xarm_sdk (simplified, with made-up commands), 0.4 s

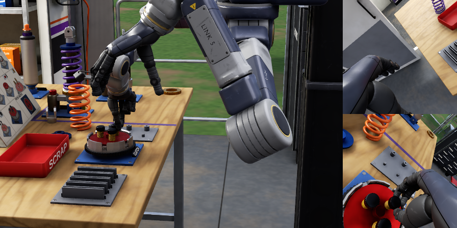R 457 -137 87, -1 -1 -100, 9 -100 1, 11, tips 10 34 123, 23 65 125, 5 56 122, -10 43 56, -22 42 51. L 304 369 328, 0 0 -100, -100 0 0, 96, tips 15 12 123, 21 -106 124, 4 -106 125, -13 -107 122, -28 -104 102. Base. Camera 61 1433 603, 14 -95 -29, -99 -15 -1
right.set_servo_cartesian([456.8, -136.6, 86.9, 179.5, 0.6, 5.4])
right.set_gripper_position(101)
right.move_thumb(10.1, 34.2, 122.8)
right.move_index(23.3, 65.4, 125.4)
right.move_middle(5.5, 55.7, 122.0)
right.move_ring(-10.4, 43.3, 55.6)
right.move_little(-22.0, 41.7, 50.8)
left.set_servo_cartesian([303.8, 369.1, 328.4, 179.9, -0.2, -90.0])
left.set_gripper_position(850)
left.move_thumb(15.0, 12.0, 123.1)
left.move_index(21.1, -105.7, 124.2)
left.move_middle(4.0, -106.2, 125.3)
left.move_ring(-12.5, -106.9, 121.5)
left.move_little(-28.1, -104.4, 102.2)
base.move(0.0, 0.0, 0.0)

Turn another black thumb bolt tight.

right.set_servo_cartesian([464.0, -135.7, 88.2, 179.8, 0.0, 7.0])
right.set_gripper_position(258)
right.move_thumb(13.7, 21.7, 123.8)
right.move_index(23.3, 73.9, 125.2)
right.move_middle(6.3, 69.9, 123.5)
right.move_ring(-10.4, 41.3, 59.6)
right.move_little(-22.0, 39.7, 54.8)
left.set_servo_cartesian([305.1, 369.5, 328.0, 179.9, -0.1, -90.0])
base.move(0.1, 0.0, 0.0)
